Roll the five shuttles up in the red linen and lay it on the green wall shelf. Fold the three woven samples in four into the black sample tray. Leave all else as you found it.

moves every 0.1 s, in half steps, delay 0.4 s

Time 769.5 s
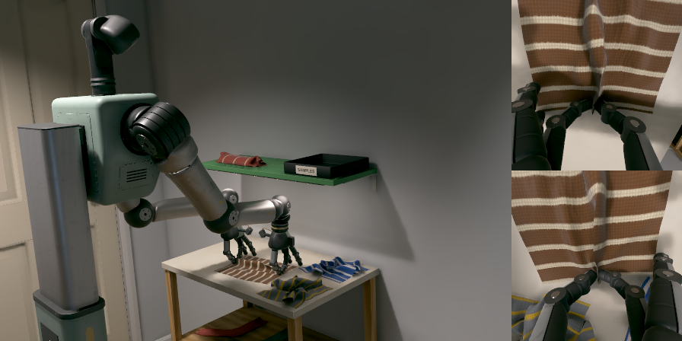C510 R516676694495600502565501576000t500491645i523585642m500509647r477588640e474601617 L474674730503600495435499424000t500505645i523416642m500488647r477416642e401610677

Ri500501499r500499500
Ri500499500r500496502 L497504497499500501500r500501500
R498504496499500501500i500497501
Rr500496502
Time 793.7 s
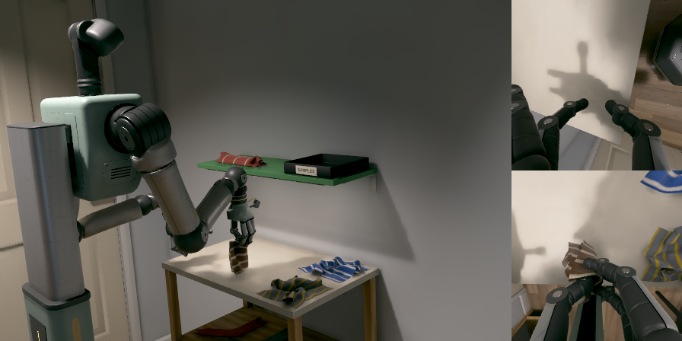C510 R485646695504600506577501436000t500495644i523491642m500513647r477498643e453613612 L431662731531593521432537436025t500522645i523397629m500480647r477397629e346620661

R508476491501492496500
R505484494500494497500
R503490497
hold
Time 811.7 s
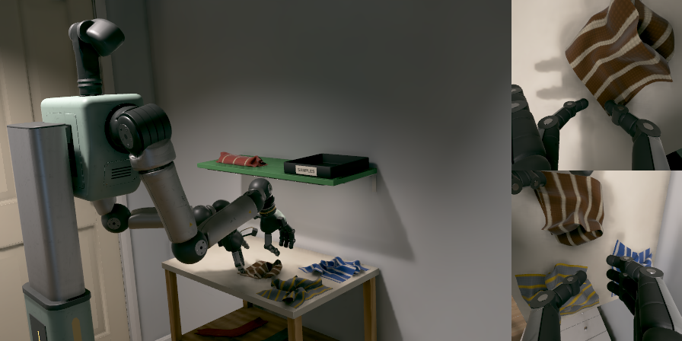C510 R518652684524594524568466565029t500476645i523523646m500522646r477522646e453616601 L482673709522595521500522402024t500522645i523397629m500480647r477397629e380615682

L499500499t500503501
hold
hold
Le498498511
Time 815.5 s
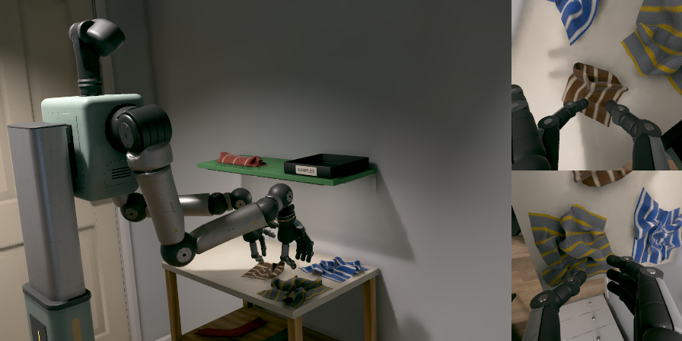C510 R529653654519597518570474566029t500476645i523523646m500522646r477522646e445618601 L498658696525594524475530408025t500522645i523397629m500480647r477397629e393609687

L444492543
L445494542
L445496542
L444496540
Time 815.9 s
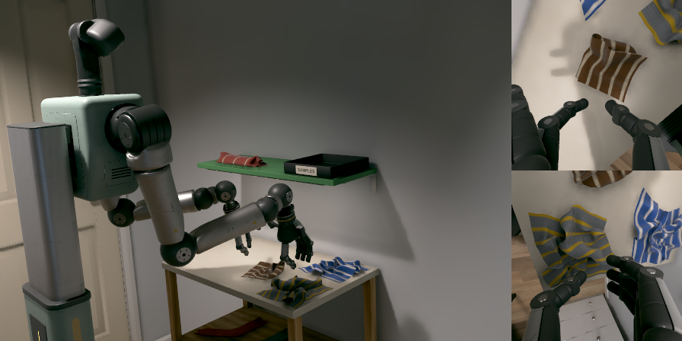C510 R529653654519597518570474566029t500476645i523523646m500522646r477522646e445618601 L485654707525594524475530408025t500522645i523397629m500480647r477397629e381613690

L444496540
L449498537
L454498531
L465498523
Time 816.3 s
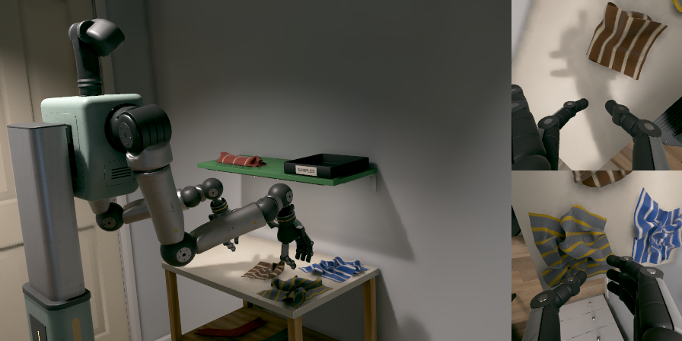C510 R529653654519597518570474566029t500476645i523523646m500522646r477522646e445618601 L473653716525594523475530408025t500522645i523397629m500480647r477397629e370616690

L475500518
L486498509
hold
hold
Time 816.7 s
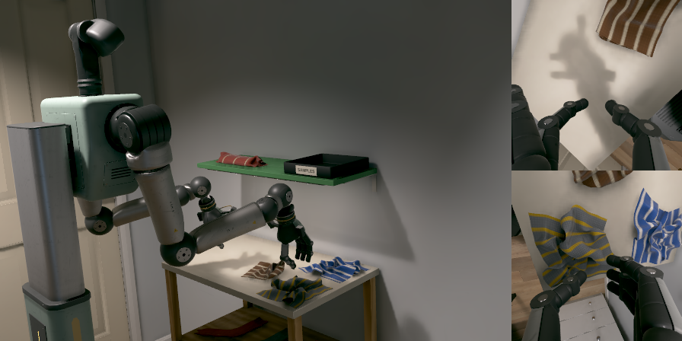C510 R529653654519597518570474566029t500476645i523523646m500522646r477522646e445618601 L463653723525594523475530408025t500522645i523397629m500480647r477397629e363618687

hold
Rt500496502i500507502m500505502r500507502
Rt500481505i500525505m500519504r500525505
Rt500467504i500556496m500536503r500557496
Rt500456499i500565485m500539500r500566485
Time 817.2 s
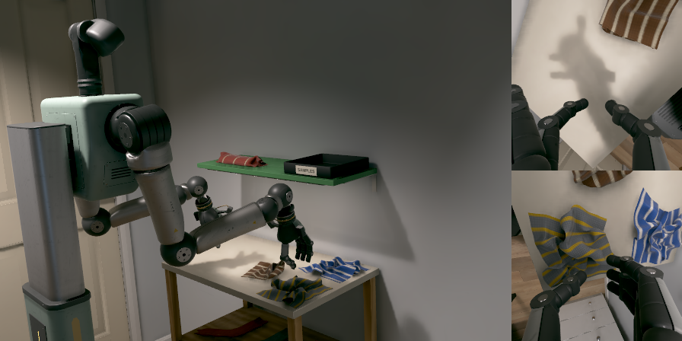C510 R529653654519597518570474566029t500476645i523523646m500522646r477522646e445618601 L461653725525594524475530408025t500522645i523397629m500480647r477397629e362618687

Ri500552479m500534496r500553479
hold
Rt500488496i500512491
Rt500492497i500506495r500505496
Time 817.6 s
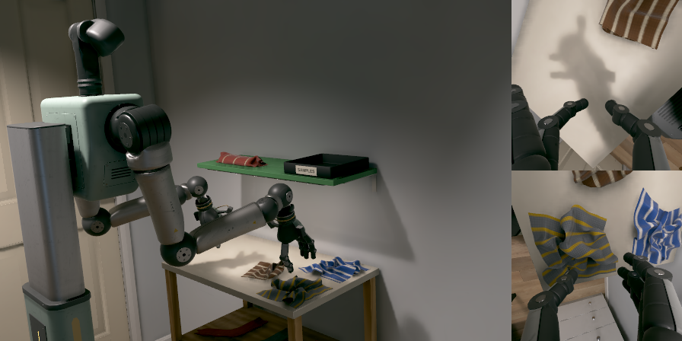C510 R529653654519597518570474566089t500448650i523573647m500554651r477573647e445618601 L461653725525594524475530408025t500522645i523397629m500480647r477397629e362618687

Rt500497499i500503498m500500499
R494498503t500502500m500496500 L494500503
R489498509499502501500t500507500m500493500 L489500506499498499500
R484498518500506503500t500510500m500491500 L483498509499496499500
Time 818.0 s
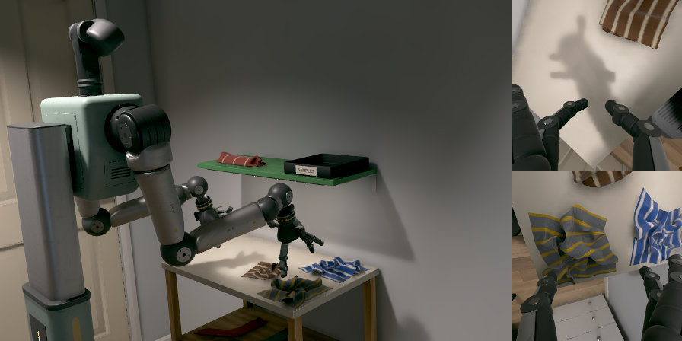C510 R529653654519597518570474566126t500426646i523601630m500574647r477601630e445618601 L461653725525594524475530408025t500522645i523397629m500480647r477397629e362618687

R480498522500508503500t500510499m500490499 L481498512499494499500
R476498526499510504500t500509499m500490499e507498507 L477498516499494499500
R473500529499510504500t500507500m500490500e509496508 L474500517499494499500
R473500532499510504500t500506499m500489500 L472498518499494499500
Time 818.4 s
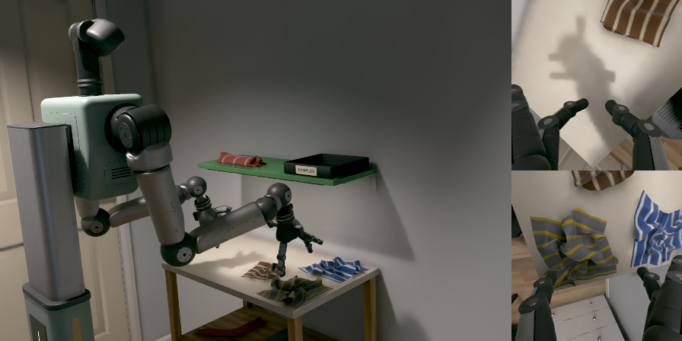C510 R527653656518597517572475565117t500432646i523603629m500566647r477603629e445618601 L460653726525594523477529407025t500522645i523397629m500480647r477397629e361619686

R473500529499510504500t500506500m500489501 L472498518499494499500
R473500529499510504500t500507499m500488500 L472500518499492499500
R471500531497510506500t500508500m500488500 L472498518499492499500
R474500531497510506500t500508500m500489500 L472498518499492499500
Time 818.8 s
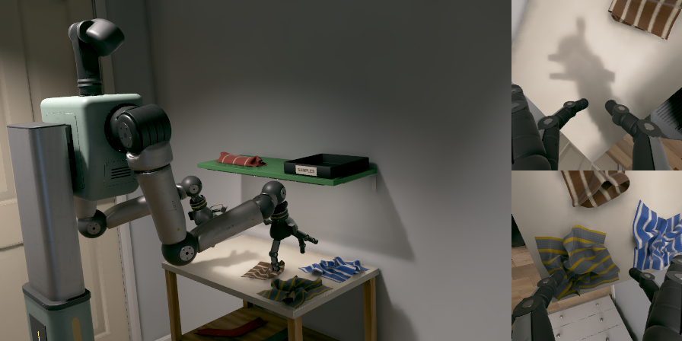C510 R522653663516598514578478559095t500441645i523603629m500553646r477603629e446617601 L454653730525594523481528406025t500522645i523397629m500480647r477397629e358619684

R474502531499510504500t500509500m500495500 L472500518499494499500
R474502528499510504500t500509500m500495500 L475500518499494499500
R473502529500510506500t500509500 L476498514499494499500
R474500531500510506500t500509500m500497500 L483498509
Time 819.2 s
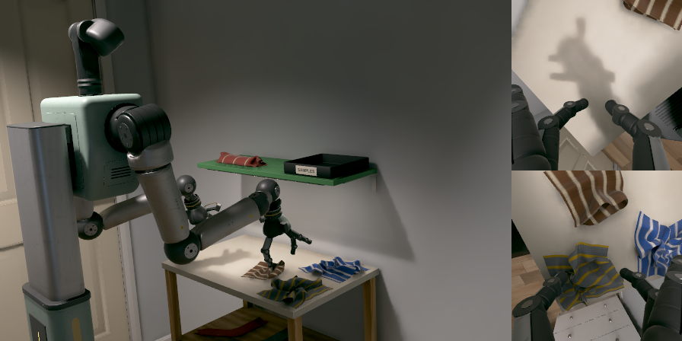C510 R516654670513598511583482553073t500449645i523603629m500539647r477603629e448617603 L448653734525594523487527405025t500522645i523397629m500480647r477397629e356620681

R474500531499510504500t500500499 L489498506501498499500
R474502528499510504500t500506499i500499501m500488498r500499501 L494498503
R474504528499510504500t500502500i500499500m500499500r500500499 L496498502500498500500
R474504531497510506500t500505500
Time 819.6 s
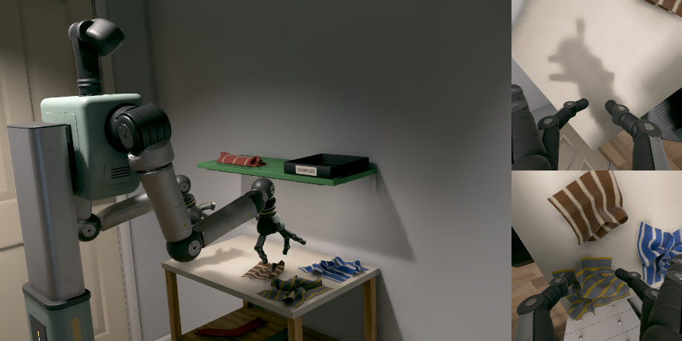C510 R511654677511599510587486547059t500458645i523603629m500535647r477603629e449616605 L444653737525594523491526404025t500522645i523397629m500480647r477397629e355620678

R473504532496512507500i500501499
R472508534496512507500i500502498r500502498
R472512534497510506500r500502498
R474514531497512506500i500504496
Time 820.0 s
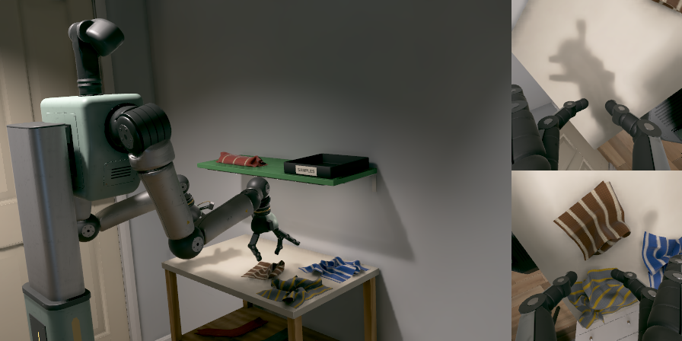C510 R505655684508599507591490540052t500462645i523600632m500531646r477600631e450615609 L443653738525594524492526404025t500522645i523397629m500480647r477397629e354620678

R476514529497512506500i500504496
R480516525496510504500r500502498
R482518519496510504500
R486520512497510506500
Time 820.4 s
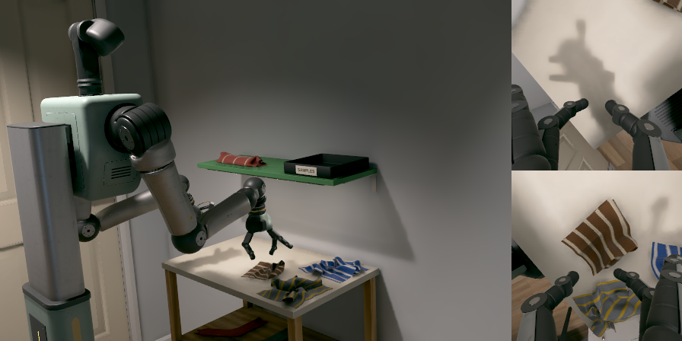C510 R499658691503600503595496532052t500464645i523599633m500533647r477598633e451613614 L443653738525594524492526404025t500522645i523397629m500480647r477397629e354620678

R490524507499506504500r500502498
R493520505
R496514502500502500500r500504497
R497508500
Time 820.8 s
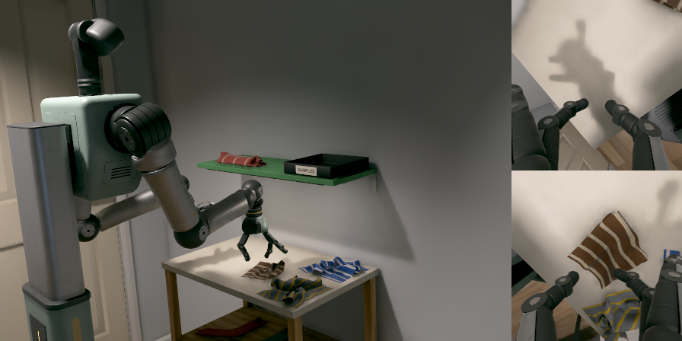C510 R495663696499600500597501524052t500464645i523599632m500533647r477597634e452611618 L443653738525594524492526404025t500522645i523397629m500480647r477397629e354620678

hold
Rr500504497
Rr500504496
Rr500503497
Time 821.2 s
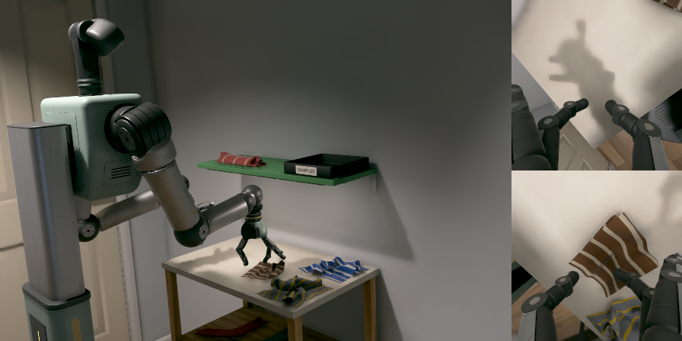C510 R494666697498600500597502522052t500464645i523599632m500533647r477597634e452611619 L443653738525594524492526404025t500522645i523397629m500480647r477397629e354620678

R501500499
R501504501
R501510501
R503514503
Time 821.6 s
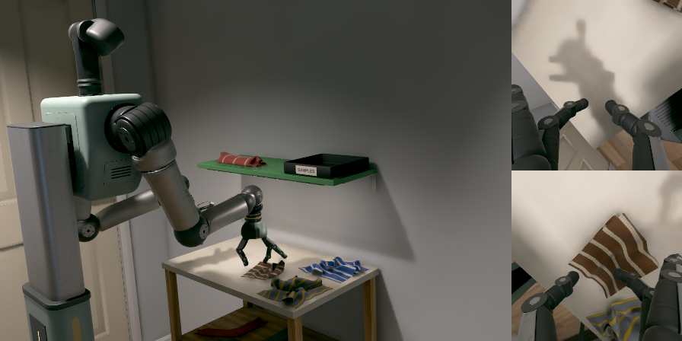C510 R494666697498600500597502522052t500464645i523599632m500533647r477601630e452610619 L443653738525594524492526404025t500522645i523397629m500480647r477397629e354620678

R504516501
R501518501
R500518500
R500518500
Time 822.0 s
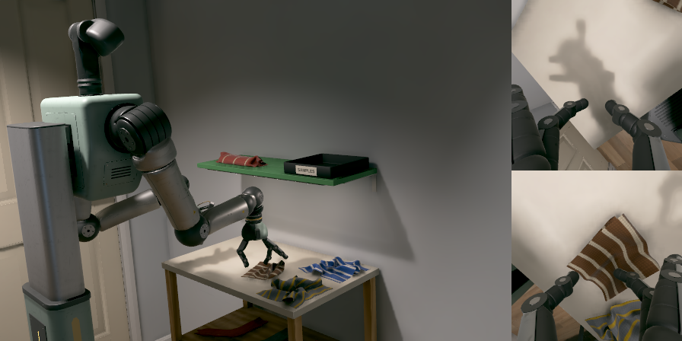C510 R495669698498600500597502522052t500464645i523599632m500533647r477602629e453610620 L443653738525594524492526404025t500522645i523397629m500480647r477397629e354620678

R501516499
R501514499
R500508500
R499506499
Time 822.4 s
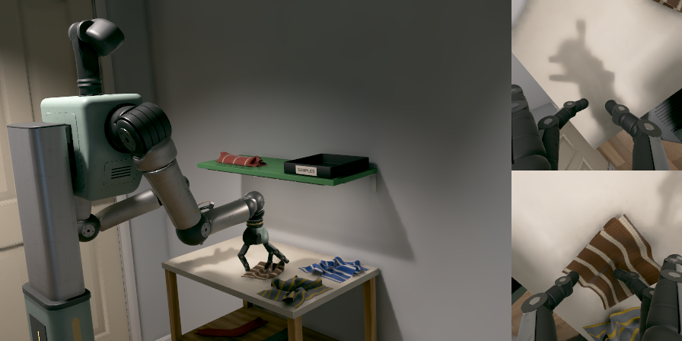C510 R496673698498600500597502522052t500464645i523599632m500533647r477602629e453610620 L443653738525594524492526404025t500522645i523397629m500480647r477397629e354620678

hold
Rm500501500
hold
hold
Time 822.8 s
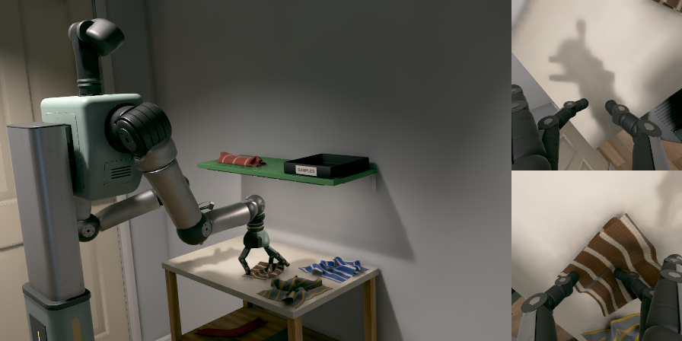C510 R496675698499600500597501522052t500464645i523599632m500533647r477602629e454609620 L443653738525594524492526404025t500522645i523397629m500480647r477397629e354620678

R497502497t500502500m500498500
R494504497t500505500m500496500
R493504496
R491504495m500496500
R491504495t500504500m500495500
R493504496499500501500t500504500
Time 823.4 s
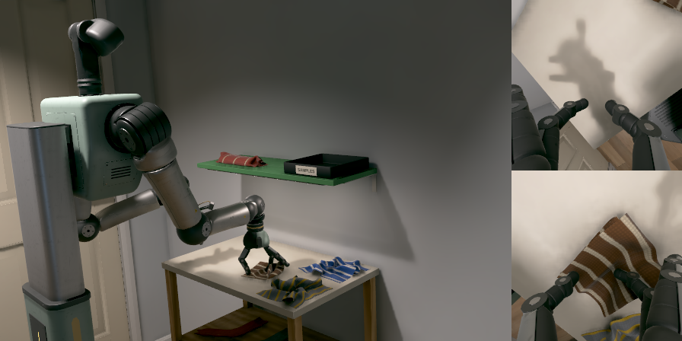C510 R496676698499600500597501522050t500465645i523599632m500533646r477602629e453609620 L443653738525594524492526404025t500522645i523397629m500480647r477397629e354620678

R493504496t500504500m500496500
R491504495t500504500m500496500
R491504495t500504500m500496500
R491504495t500504500m500496500
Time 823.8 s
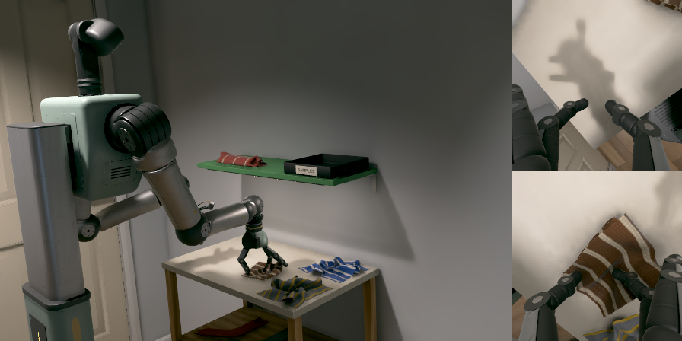C510 R494675698499600500597502522043t500469644i523599632m500530646r477602629e453610620 L443653738525594524492526404025t500522645i523397629m500480647r477397629e354620678

R491504495t500504500m500496500
R491504495500500503500t500504500m500496500
R491504495t500504501m500496501
R491504495
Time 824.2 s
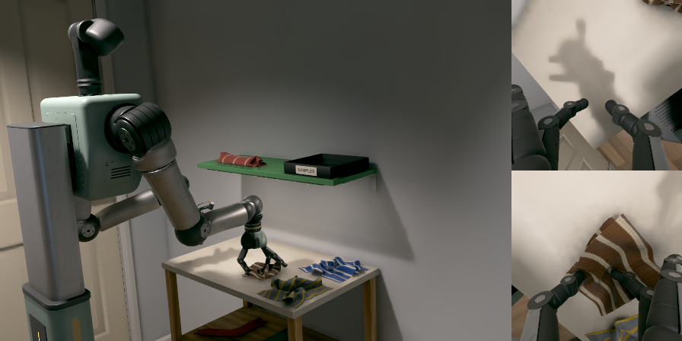C510 R493675698498600500597502522036t500474644i523599632m500527646r477602629e452610619 L443653738525594524492526404025t500522645i523397629m500480647r477397629e354620678

R491504495t500504500m500496500
R491504495499500501500t500505500m500495500
R491504495t500505500m500495500
R491504495t500504500m500495500
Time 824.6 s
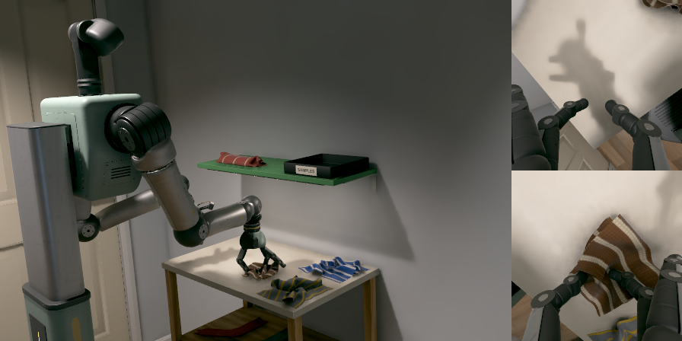C510 R492675698498600500597502522029t500478645i523599632m500525647r477602629e451611619 L443653738525594524492526404025t500522645i523397629m500480647r477397629e354620678

R491504495t500505500m500495500
R493504496500500503500t500505500m500495500
Rm500495500
R496504496499500501500t500504500m500495500
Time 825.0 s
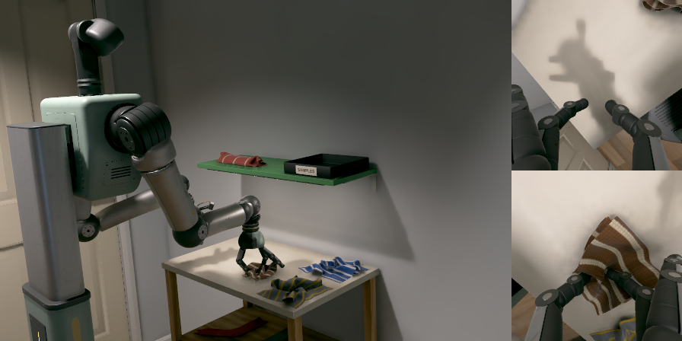C510 R491675697497600500597503522021t500483645i523599632m500521647r477602629e451611619 L443653738525594524492526404025t500522645i523397629m500480647r477397629e354620678

Rt500505500m500495500
Rm500495500
Rt500505500m500495500
Rt500505500m500495500
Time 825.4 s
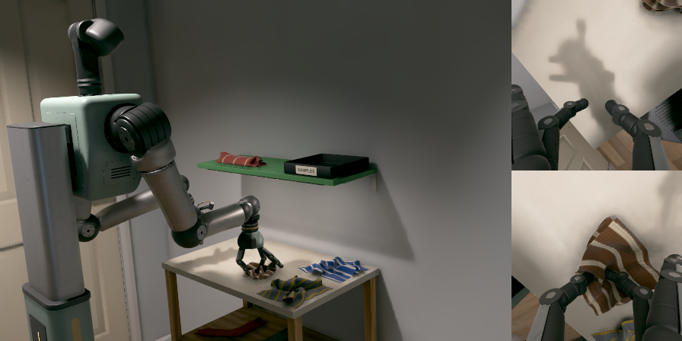C510 R490675697496600500597504522013t500487645i523599632m500517647r477602629e450611619 L443653738525594524492526404025t500522645i523397629m500480647r477397629e354620678

Rt500505500m500494500
Rt500506500m500494500
R498506496t500506499m500494499
Rt500503499i500504497m500496499
Rt500511495i500502498m500483493r500497503
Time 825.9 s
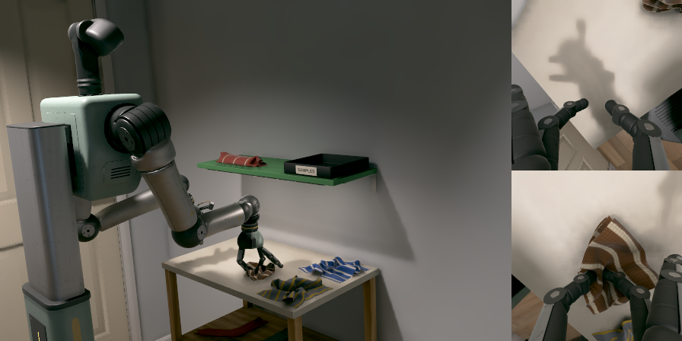C510 R490675697496600499597504522004t500491645i523599632m500513647r477602629e450611619 L443653738525594524492526404025t500522645i523397629m500480647r477397629e354620678

Rt500518490i500498501m500472485r500494505
Rt500522487i500494505m500467480r500494505
Ri500494505m500467481r500494505
Ri500494505r500494505
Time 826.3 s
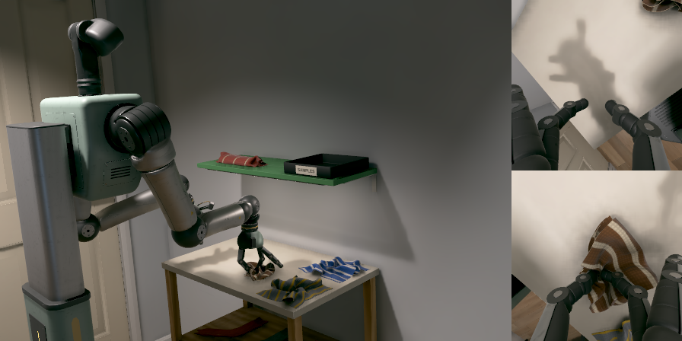C510 R490675697496600499597504522000t500494645i523601631m500512647r477602629e450611619 L443653738525594524492526404025t500522645i523397629m500480647r477397629e354620678

Ri500493505r500493505
Ri500494504r500493505
hold
R498504496i500496503r500496503
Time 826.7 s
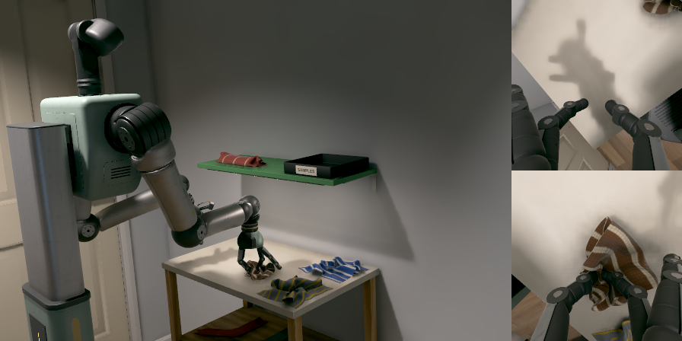C510 R490675697496600499597504522000t500494645i523594636m500511647r477595635e450611619 L443653738525594524492526404025t500522645i523397629m500480647r477397629e354620678

Ri500495503
Ri500497502r500499500
Ri500500499r500501499
Ri500500499
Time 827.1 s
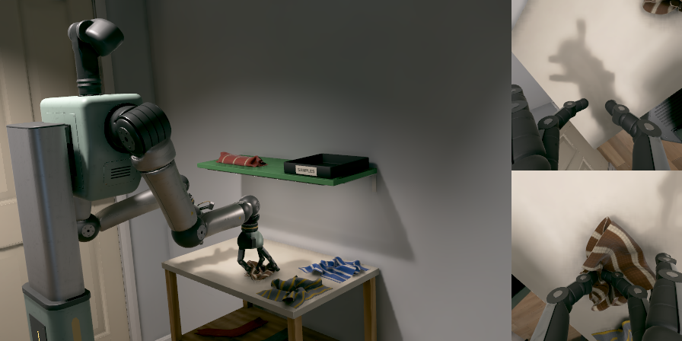C510 R490675697496600499597504522000t500494645i523589640m500511647r477589640e450611619 L443653738525594524492526404025t500522645i523397629m500480647r477397629e354620678

Ri500499500
Ri500495503
Ri500494503
hold
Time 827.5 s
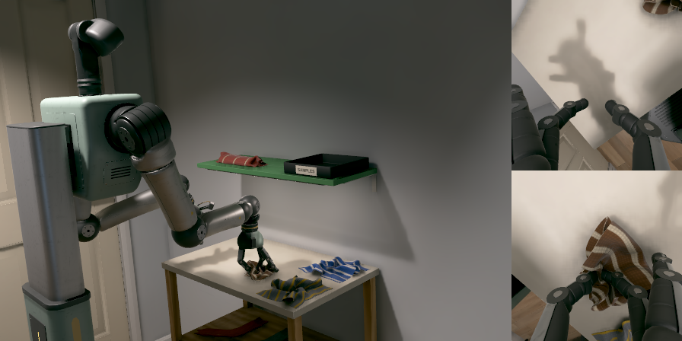C510 R490675697496600499597504522000t500494645i523585642m500511647r477585643e450611619 L443653738525594524492526404025t500522645i523397629m500480647r477397629e354620678

R498500496
R500494494i500498501
R501486496
R500476497
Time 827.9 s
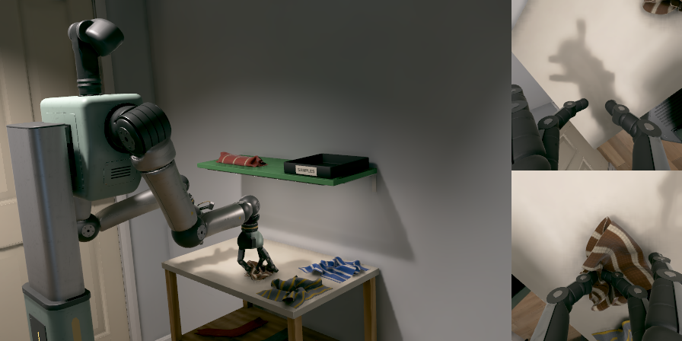C510 R490675697496600499597504522000t500494645i523580644m500511647r477584643e450611619 L443653738525594524492526404025t500522645i523397629m500480647r477397629e354620678

R501470499
R501470499
R501470499
R501472499
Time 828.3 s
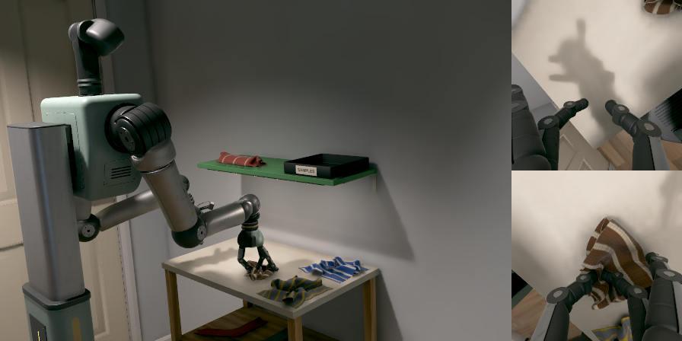C510 R490672697496600499597504522000t500494645i523578645m500511647r477584643e450611619 L443653738525594524492526404025t500522645i523397629m500480647r477397629e354620678

R501474499
R501476499
R501480499
R501486499
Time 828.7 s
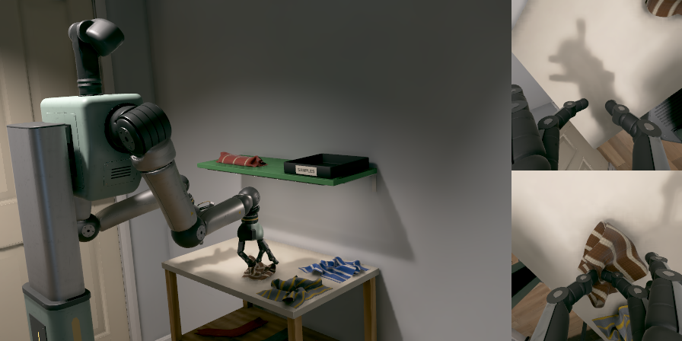C510 R491666697496600499597504522000t500494645i523578645m500511647r477584643e450611619 L443653738525594524492526404025t500522645i523397629m500480647r477397629e354620678

R500492497
hold
hold
hold
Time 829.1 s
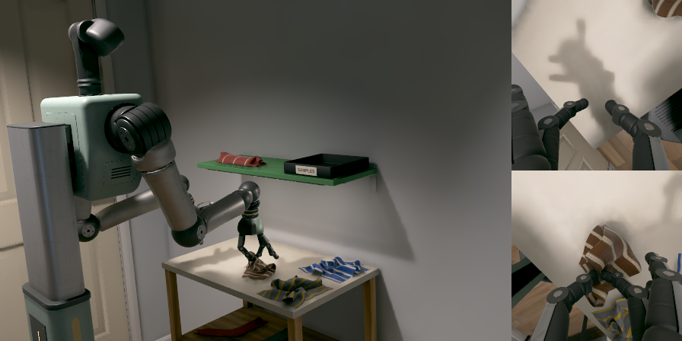C510 R491662697496600499597504522000t500494645i523578645m500511647r477584643e450611620 L443653738525594524492526404025t500522645i523397629m500480647r477397629e354620678

hold
R496504499
R491510497
R488518495
R488524495
R490526496501500499500
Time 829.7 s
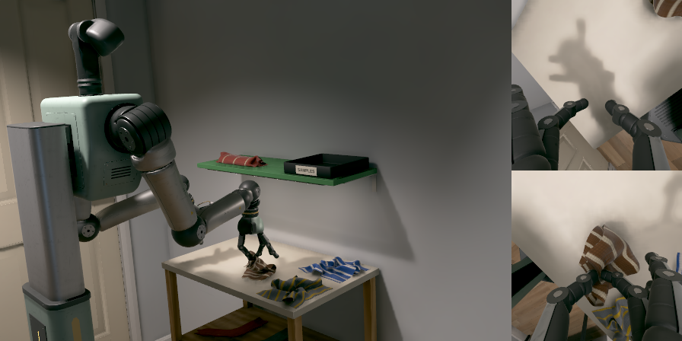C510 R491662697496600499597504522000t500494645i523578645m500511647r477584643e450611620 L443653738525594524492526404025t500522645i523397629m500480647r477397629e354620678

R494524497
R497526497
R500526497
R504522498
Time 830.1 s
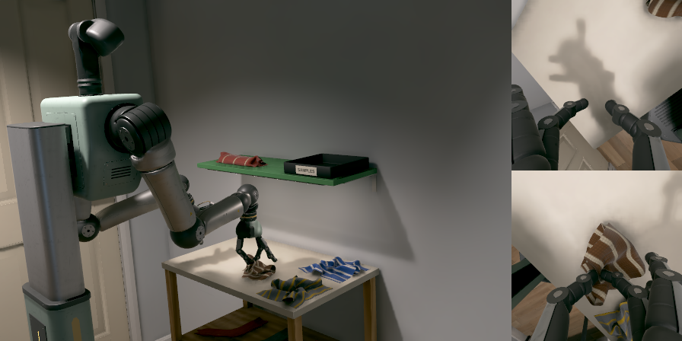C510 R489667697496600499597504522000t500494645i523578645m500511647r477584643e449612618 L443653738525594524492526404025t500522645i523397629m500480647r477397629e354620678

R506518500
R504512498
R504508498
R501506499
